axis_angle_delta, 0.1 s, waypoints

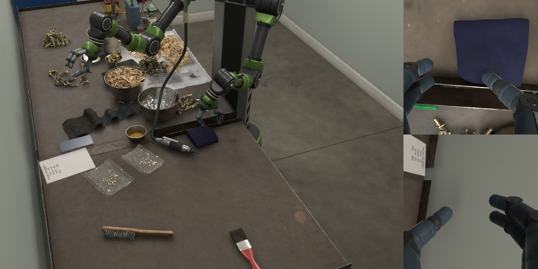R 827 -409 354, 89 -22 -39, 38 -9 92, 45, tips 0 -32 145, 12 31 146, -12 31 146. L 604 127 85, 0 0 -100, 71 -71 0, 60, tips 0 23 147, 12 -54 146, -12 -54 146. Camera 2031 684 1286, -71 -29 -64, -40 92 2

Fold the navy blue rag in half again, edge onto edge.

right position: 0.0 0.0 0.0; rotation: 0.70 0.64 0.32 0.8; gripper: 4.6; thumb: 0.0 0.0 0.0; index: 0.0 0.0 0.0; middle: 0.0 0.0 0.0
left position: 0.1 0.0 0.0; rotation: 0.66 -0.49 -0.57 0.5; gripper: 5.3; thumb: 0.0 -1.2 -0.1; index: 0.0 -0.4 0.1; middle: 0.0 -0.4 0.0
